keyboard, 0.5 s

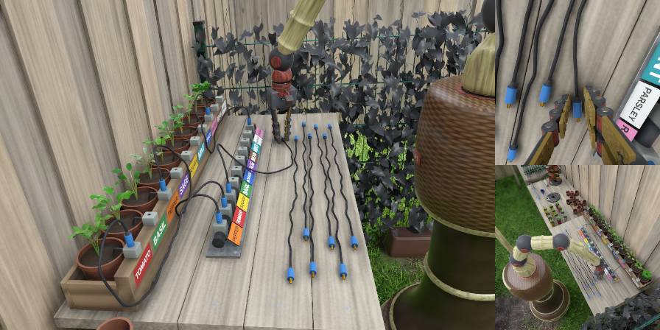R 83 558 1308, -2 100 6, -97 0 -26, 22. Base. Camera 579, -3 45 89, 100 7 0

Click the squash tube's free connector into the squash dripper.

> x22
